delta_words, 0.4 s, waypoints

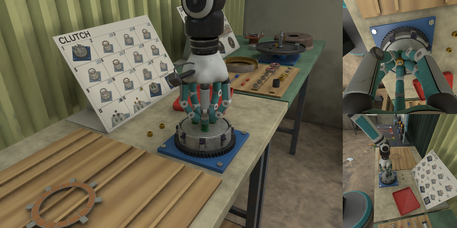R 61 298 571, 1 100 0, 10 0 100, 21, tips 0 -19 146, 18 -6 147, 11 15 147, -11 15 146, -17 -6 146. Camera 398, -3 45 89, 100 6 0

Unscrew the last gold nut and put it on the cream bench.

R right 0 cw 49t500500500i500500500m500500500r500500500l500500500
